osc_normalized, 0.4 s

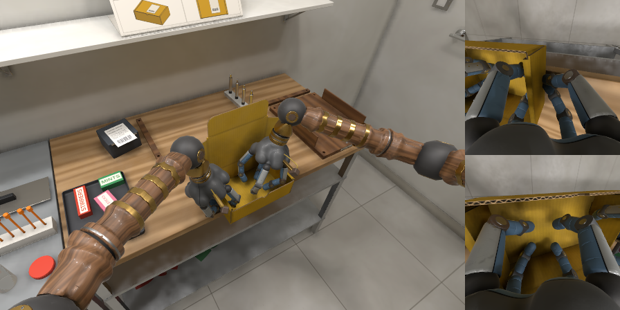R 720 -36 877, -1 34 -94, 70 68 24, 56, tips 0 -36 176, 41 0 179, 0 40 179, -36 1 177. L 704 117 879, 1 -29 -96, -73 65 -20, 22, tips 0 11 175, 30 1 174, -2 -31 174, -11 2 175. Base. Camera 263 338 1607, 60 -36 -72, -49 -87 3

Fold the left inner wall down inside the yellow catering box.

[0.000, -0.002, 0.000, 0.000, 0.000, 0.000, 0.37, 0.000, 0.000, 0.000, 0.000, 0.000, 0.000, 0.000, 0.000, 0.000, 0.000, 0.000, 0.000, 0.001, -0.011, 0.001, 0.345, 0.011, 0.008, 0.94, 0.000, -0.006, -0.009, 0.006, 0.003, 0.005, -0.003, -0.006, -0.002, 0.005, 0.016, -0.008, 0.000, 0.000, 0.000]
